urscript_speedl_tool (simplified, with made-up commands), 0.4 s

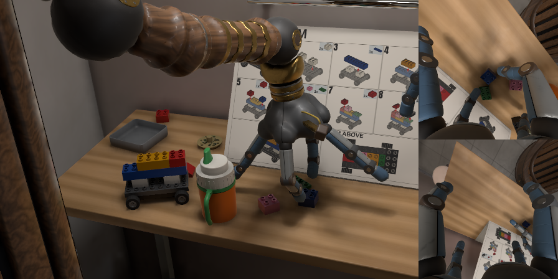R 365 495 880, 0 100 0, -78 0 62, 195, tips 0 -110 179, 109 0 179, 0 109 179, -109 0 179. L 115 668 1015, 14 99 -7, -41 0 -91, 63, tips 0 41 179, 144 0 159, 0 -41 179, -144 0 160. Base. Camera 716, -5 48 88, 99 10 0

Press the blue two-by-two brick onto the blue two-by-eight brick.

right: speedl(in_tool([0.000, 0.000, 0.000, 0.00, 0.00, 0.00]), a=5)
right: rq_move(0)
right: set_thumb([0.000, 0.000, 0.000])
right: set_index([0.000, 0.000, 0.000])
right: set_middle([0.000, 0.000, 0.000])
right: set_ring([0.000, 0.000, 0.000])
left: speedl(in_tool([0.006, -0.001, 0.040, 0.00, 0.00, -0.02]), a=5)
left: rq_move(199)
left: set_thumb([0.000, -0.031, 0.000])
left: set_index([0.000, 0.000, 0.000])
left: set_middle([0.000, 0.029, 0.000])
left: set_ring([0.000, 0.000, 0.000])
set_base([0.000, 0.000, 0.000])
